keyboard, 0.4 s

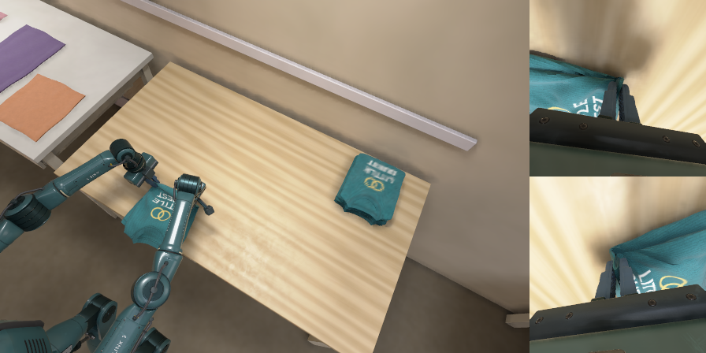R -230 1009 413, -15 98 12, -47 4 -88, 8. L -379 1011 495, 20 98 -5, 47 -5 88, 6. Base. Camera 1844, 3 89 46, 100 -3 0

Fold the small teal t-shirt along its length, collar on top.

R> d1 f1 w1 z18 L> d1 f1 w1 z8
